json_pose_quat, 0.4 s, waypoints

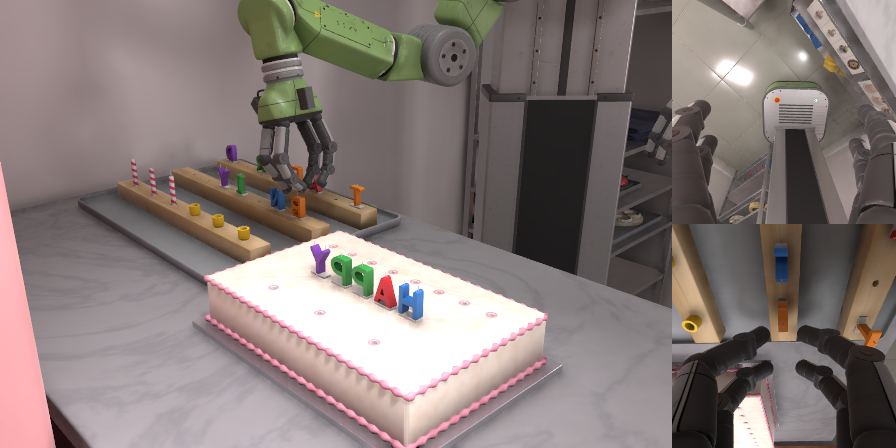R 313 -473 97, 18 18 -97, -69 72 0, 23, tips 18 -20 147, 18 20 147, -18 19 147, -18 -19 147. L 378 87 159, 0 0 -100, 0 -100 0, 126, tips 18 74 147, 18 -74 147, -18 -74 147, -18 74 147. Base. Camera 1308 -376 414, -93 -5 -36, -4 100 -1
{"right": {"position": [0.313, -0.473, 0.097], "rotation": [0.120, -0.371, 0.920, 0.048], "gripper": 0.023, "thumb": [0.018, -0.020, 0.147], "index": [0.018, 0.020, 0.147], "middle": [-0.018, 0.019, 0.147], "ring": [-0.018, -0.019, 0.147]}, "left": {"position": [0.378, 0.087, 0.159], "rotation": [0.001, -1.000, 0.000, 0.001], "gripper": 0.126, "thumb": [0.018, 0.074, 0.147], "index": [0.018, -0.074, 0.147], "middle": [-0.018, -0.074, 0.147], "ring": [-0.018, 0.074, 0.147]}, "base": [0.000, 0.000, 0.000]}

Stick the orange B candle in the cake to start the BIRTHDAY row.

{"right": {"position": [0.313, -0.473, 0.065], "gripper": 0.024, "thumb": [0.018, -0.020, 0.146], "index": [0.018, 0.021, 0.147]}, "left": {"position": [0.378, 0.087, 0.160], "rotation": [0.000, -1.000, 0.000, 0.000]}, "base": [0.000, 0.000, 0.001]}
